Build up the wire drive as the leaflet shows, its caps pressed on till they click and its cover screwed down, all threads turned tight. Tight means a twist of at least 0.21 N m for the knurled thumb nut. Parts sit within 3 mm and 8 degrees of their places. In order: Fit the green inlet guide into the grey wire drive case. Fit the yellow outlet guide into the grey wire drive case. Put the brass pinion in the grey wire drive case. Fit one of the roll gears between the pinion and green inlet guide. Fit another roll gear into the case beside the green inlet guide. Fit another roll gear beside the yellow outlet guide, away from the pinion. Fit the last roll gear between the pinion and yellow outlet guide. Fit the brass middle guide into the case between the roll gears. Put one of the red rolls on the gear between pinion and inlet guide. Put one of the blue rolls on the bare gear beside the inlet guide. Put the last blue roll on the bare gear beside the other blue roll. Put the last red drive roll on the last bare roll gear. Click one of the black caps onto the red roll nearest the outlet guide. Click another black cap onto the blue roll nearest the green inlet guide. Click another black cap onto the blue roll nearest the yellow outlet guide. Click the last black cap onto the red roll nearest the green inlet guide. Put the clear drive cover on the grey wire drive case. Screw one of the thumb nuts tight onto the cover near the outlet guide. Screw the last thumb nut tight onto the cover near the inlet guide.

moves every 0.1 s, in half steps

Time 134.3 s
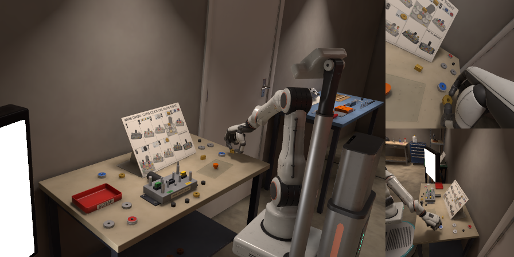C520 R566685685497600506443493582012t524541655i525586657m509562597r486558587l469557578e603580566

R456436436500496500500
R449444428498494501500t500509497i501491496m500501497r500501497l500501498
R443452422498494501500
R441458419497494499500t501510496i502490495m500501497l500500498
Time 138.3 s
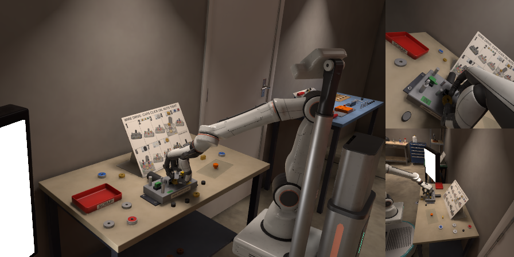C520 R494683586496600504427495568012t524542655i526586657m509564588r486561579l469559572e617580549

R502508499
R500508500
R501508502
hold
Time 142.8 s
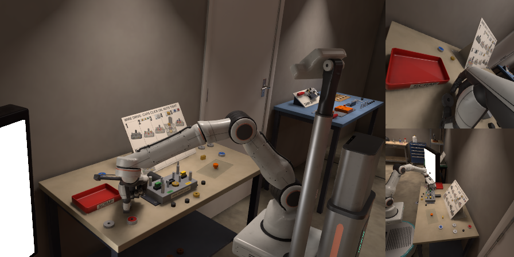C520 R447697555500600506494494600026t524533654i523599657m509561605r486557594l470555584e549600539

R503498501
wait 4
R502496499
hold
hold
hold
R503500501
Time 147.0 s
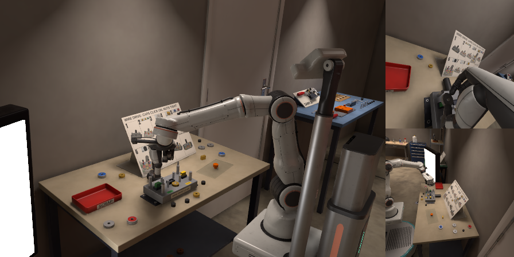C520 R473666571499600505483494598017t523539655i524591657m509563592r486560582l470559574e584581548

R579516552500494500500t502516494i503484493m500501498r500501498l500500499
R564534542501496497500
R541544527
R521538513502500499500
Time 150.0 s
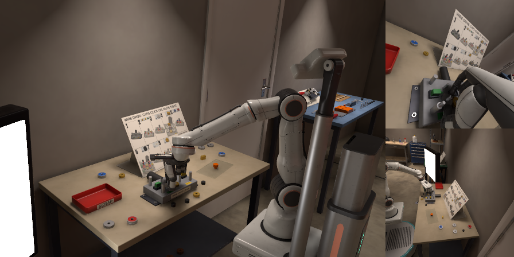C520 R487685580499600506479494598019t523538655i524592657m509564589r485561580l468560572e593580550

Rt499495500i499507500m500499505r500499502l501498503
Rt500495500i499509499m500498510r501495505l500498504
Rt500497500i499506499m500497511r500497508l501497508
Rt501499500m500500509r500499505l501499505
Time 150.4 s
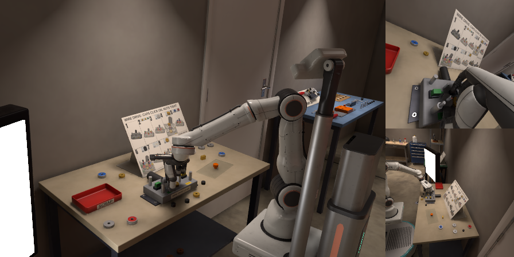C520 R487685580499600506479494598026t523533655i523600656m509561600r486557586l469557579e593580550

Rm500500506r500500504l501500504
R503494501m500501504r500500503l501500502
R503478501t500501500i500499500r500500503l500500502
R501458497m500500501r500500503l500500502
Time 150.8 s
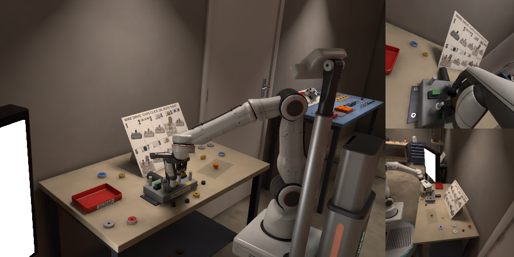C520 R487682580498600506479494598026t523534655i523600656m509562605r486557590l469557582e594580550

R494438485m500500501r500500503l500500502
R486426469500498500500r500500503
R475434445500496500500l501499501
R462452423499494498500l501499501
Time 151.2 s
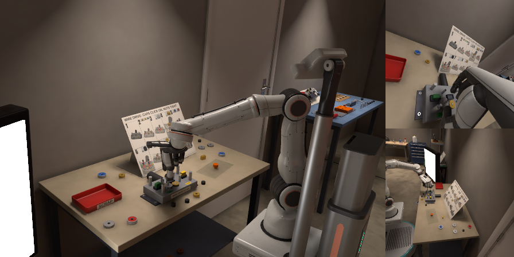C520 R484670573498600506478493597026t523534655i523599656m509562605r486557593l469556584e596579550

R451478413499492498500
R444492408500492500500
R441500410500492500500
R438502413497492499500
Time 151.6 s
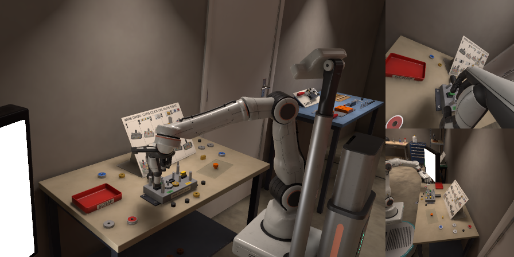C520 R470667552498600507472493596025t523534655i523599656m509562605r486557594l470556584e584581545

R430502416497490499500
R426502420498490501500
R425504426497492502500
R422512430497492502500
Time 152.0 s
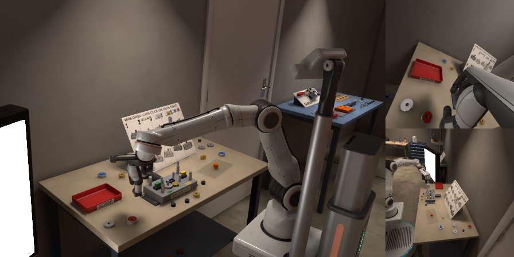C520 R454667535499600506467494594025t523534655i523599656m509562605r486557594l470556584e569588537

R425532439498492501500
R428552444498492501500
R441572458498492504500
R455582471498494504500
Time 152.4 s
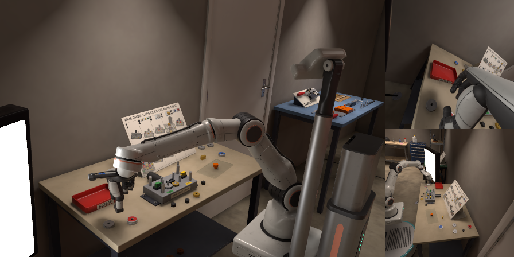C520 R440680524499600506462494592025t523534655i523599656m509562605r486557594l470556584e554598530

R475574485498496504500
R489556493
R497530499
hold
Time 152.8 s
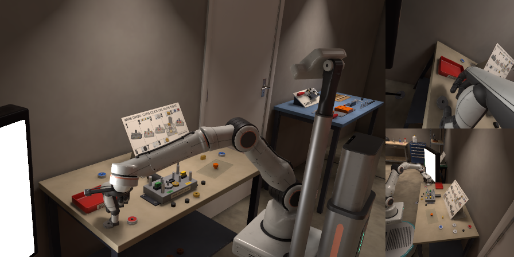C520 R437690522498600506461494592025t523534655i523599656m509562605r486557594l470556584e549603528

hold
hold
R499516503
R497532502
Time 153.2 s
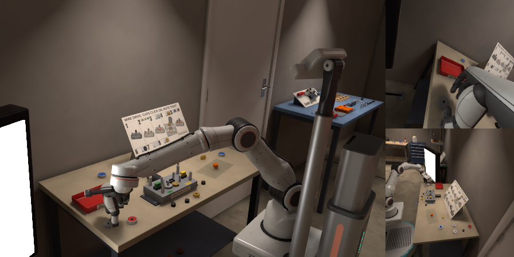C520 R437691522497600505460494592025t523534655i523599656m509562605r486557594l470556584e549603528

R498536501
R501526502
R503512501
hold
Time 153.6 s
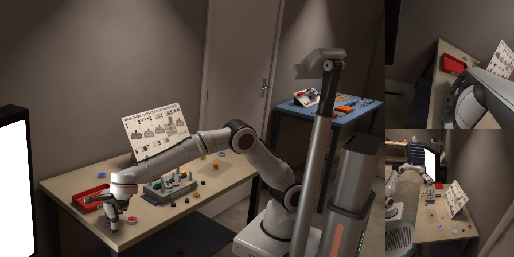C520 R436697522498600505461494592025t523534655i523599656m509562605r486557594l470556584e547604527

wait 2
Rt501506500i501495500
hold
Ri501495500
Rt500498499i500495500
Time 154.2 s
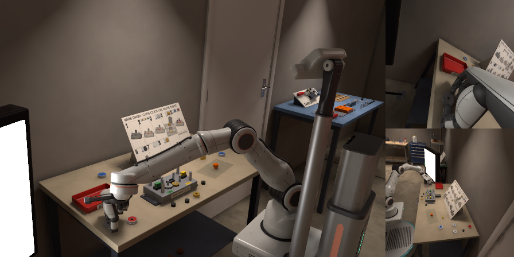C520 R436697522498600505460494592018t524539655i524594656m509562605r486557594l470556584e547604527

Ri500495500
Rt500500499i500498499
Rt500503499i500498498m500500497r500500498l500500498
Rt501506499i501497498m500500496r500501496l500500497
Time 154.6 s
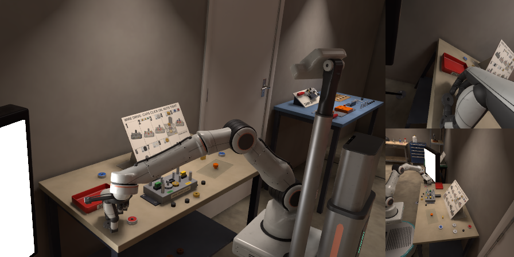C520 R436697522498600505460494592018t524538654i525591656m509562605r486557593l470556584e547604527

Rm500500496
Rr500501497l501501498
Rt500505499i500496499m500500498l501501498
Ri500495499m500500498r500500498
Rt500506499m500500497r500500498l500500498
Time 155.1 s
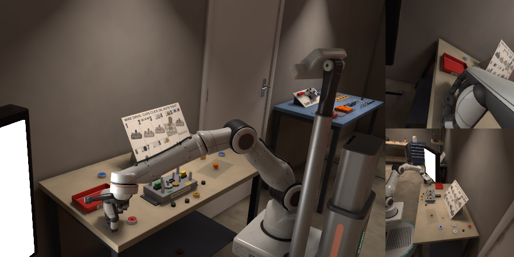C520 R436697522497600505460494592017t524539654i524591656m509562600r486558589l470557580e547604527

R502494503t500507498i501493498r500501498
R504484502500498500500
R506468506500494500500t501508498i502492497m500500498r500501498l500501499
R509452511500488500500t501509497i502491496l501501498
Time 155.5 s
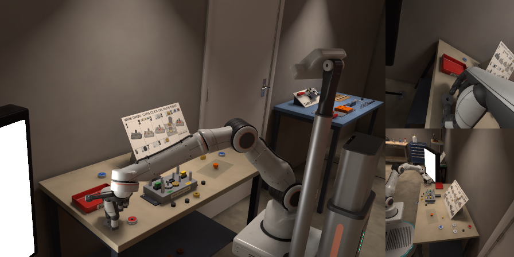C520 R436694523498600505459494591016t524539655i525591657m509562597r486559587l469557578e549603528

R517442525500480500500
R528434544500474500500t501511496i501490496m500501498r499500498
R541432562500468500500
R550440575500466500500t501512496i502489495m500500498r499501498l500500499
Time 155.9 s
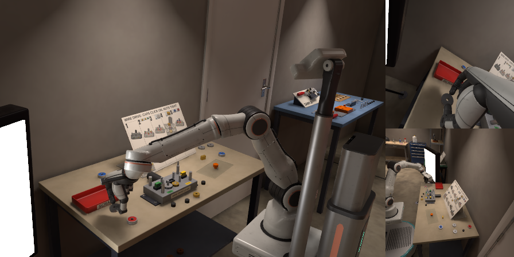C520 R442681532497600505442494581017t524539655i524591657m509563595r486559585l470558577e562592536

R554452582498466501500
R555460586499466503500t501513495i502487494m500500498r500501498l500501498
R557466590501466502500
R559472590500466500500t501514495i502486494m500501498r500501498
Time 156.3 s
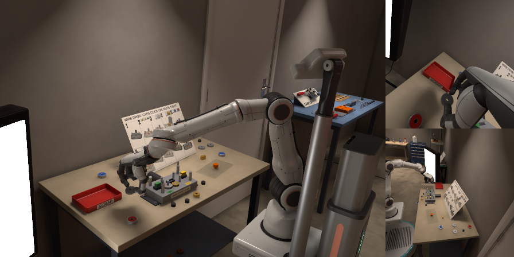C520 R453673550495600504423494563016t524539655i524591657m509563593r486560583l469558575e583582547

R559478590500466500500
R559482593500466500500t502516494i503485493m500500498r500501498l501500499
R555488586500468500500
R548492574500474500500i503484493m500500498r500501498l500501498
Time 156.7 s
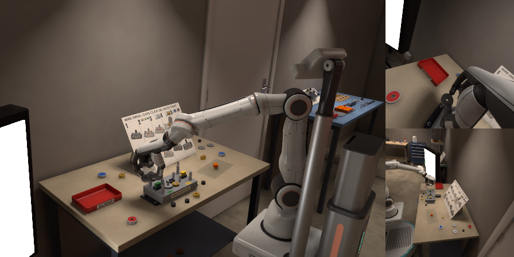C520 R465670568495600502409494541017t524539655i525591657m509563591r486561581l469559574e600579551

R544496567502476499500
R539502563502478499500
R537510560500478500500
R535518556500480500500
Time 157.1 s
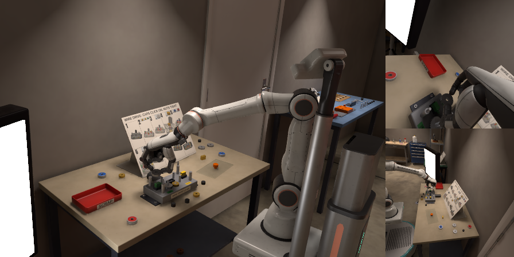C520 R473671580494600502404494526017t524539655i524591657m509563589r486561580l469560572e606579551

R527522542501484502500
R518526527502486499500
R510516513502492499500
hold
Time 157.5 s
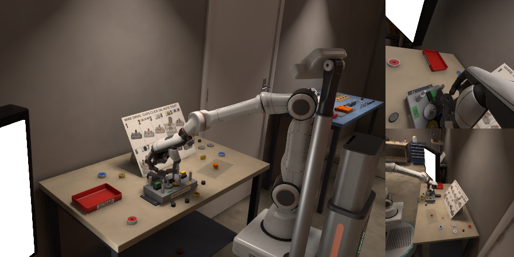C520 R478676588494600501401494514017t524539655i524591657m509563589r486561580l469560572e605579551

hold
hold
R500498500
hold
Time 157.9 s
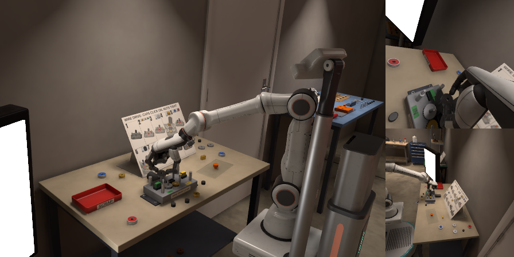C520 R478676588494600502401494514017t524539655i524591657m509563589r486561580l469560572e605579551

R500500500
R502500499
R502500499
hold
hold
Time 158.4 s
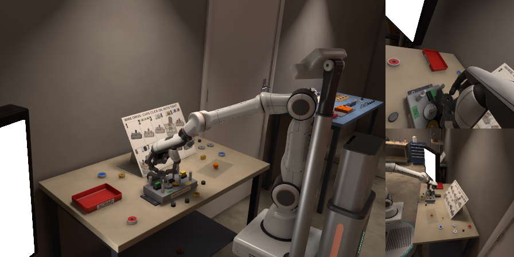C520 R478676588494600502401494514017t524539655i524591657m509563589r486561580l469560572e605579551

R500486496498502501500
R495474491498506501500
R486468476497512502500
R477470460496518500500
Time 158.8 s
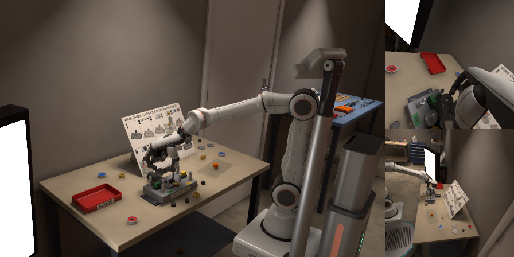C520 R475671584493600500402494521017t524539655i524591657m509563589r486561580l469560572e606579550

R469478446494522501500
R465488439494524501500t501517493
R462494434495524503500
R461496433495524503500
